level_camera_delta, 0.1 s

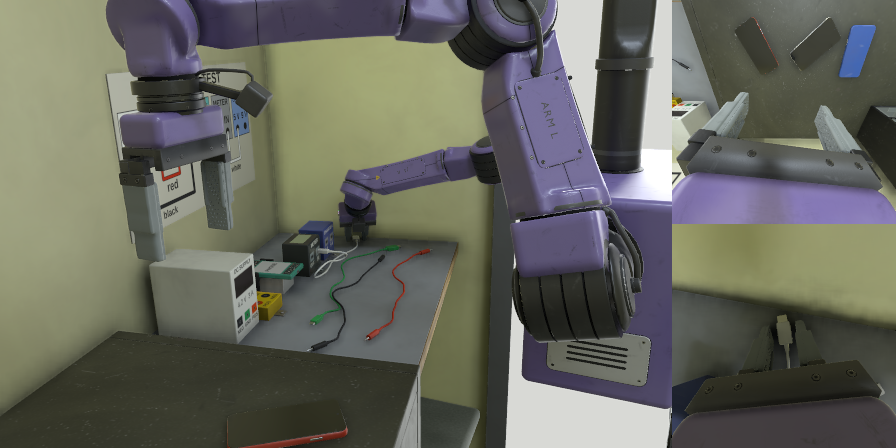R 32 494 1522, -4 80 60, 100 0 7, 33. L -159 173 568, 0 100 0, -46 0 -89, 94. Base. Camera 512, -1 29 96, 100 5 0

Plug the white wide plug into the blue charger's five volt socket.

R500500500500500500467 L500500500 B500500500
